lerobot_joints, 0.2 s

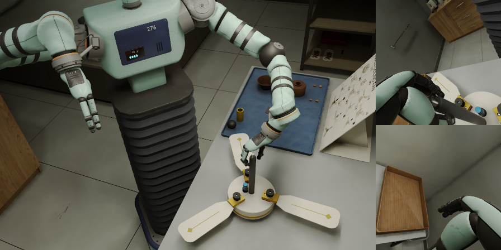R joints 98 78 -65 107 117 -101 84, 470 -238 1411, 0 0 -100, 100 0 0, 81, tips 13 -10 103, 18 89 104, 3 90 105. L joints 46 46 -44 76 121 -86 -42, 486 199 1042, 0 2 -100, 1 100 2, 30, tips 13 -18 104, 18 -60 105, 4 -61 106. Torso joints 445. Base. Camera 1168 -222 1938, -71 22 -67, 38 92 -10
{"right_j1.pos": 98.5, "right_j2.pos": 78.2, "right_j3.pos": -64.6, "right_j4.pos": 107.4, "right_j5.pos": 117.2, "right_j6.pos": -100.6, "right_j7.pos": 84.3, "right_grip.pos": 100, "right_thumb_x.pos": 12.6, "right_thumb_y.pos": -10.4, "right_thumb_z.pos": 103.3, "right_index_x.pos": 17.8, "right_index_y.pos": 89.0, "right_index_z.pos": 104.3, "right_middle_x.pos": 3.4, "right_middle_y.pos": 89.6, "right_middle_z.pos": 105.3, "left_j1.pos": 46.0, "left_j2.pos": 45.6, "left_j3.pos": -44.4, "left_j4.pos": 75.8, "left_j5.pos": 120.6, "left_j6.pos": -85.6, "left_j7.pos": -41.7, "left_grip.pos": 37, "left_thumb_x.pos": 12.9, "left_thumb_y.pos": -17.9, "left_thumb_z.pos": 104.2, "left_index_x.pos": 17.7, "left_index_y.pos": -60.4, "left_index_z.pos": 105.5, "left_middle_x.pos": 3.7, "left_middle_y.pos": -60.5, "left_middle_z.pos": 105.6, "t1.pos": 445.1, "forward.pos": 0.0, "left.pos": 0.0, "turn_left.pos": 0.0}

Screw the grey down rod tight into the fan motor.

{"right_j1.pos": 98.5, "right_j2.pos": 78.1, "right_j3.pos": -64.6, "right_j4.pos": 107.4, "right_j5.pos": 117.1, "right_j6.pos": -100.6, "right_j7.pos": 84.3, "right_grip.pos": 100, "right_thumb_x.pos": 12.6, "right_thumb_y.pos": -10.3, "right_thumb_z.pos": 103.3, "right_index_x.pos": 17.8, "right_index_y.pos": 89.0, "right_index_z.pos": 104.3, "right_middle_x.pos": 3.4, "right_middle_y.pos": 89.6, "right_middle_z.pos": 105.3, "left_j1.pos": 40.5, "left_j2.pos": 51.2, "left_j3.pos": -44.5, "left_j4.pos": 89.0, "left_j5.pos": 102.2, "left_j6.pos": -66.6, "left_j7.pos": -16.2, "left_grip.pos": 37, "left_thumb_x.pos": 13.2, "left_thumb_y.pos": -17.3, "left_thumb_z.pos": 104.2, "left_index_x.pos": 17.7, "left_index_y.pos": -60.2, "left_index_z.pos": 105.4, "left_middle_x.pos": 3.6, "left_middle_y.pos": -60.4, "left_middle_z.pos": 105.7, "t1.pos": 445.1, "forward.pos": 0.1, "left.pos": -0.1, "turn_left.pos": 0.0}
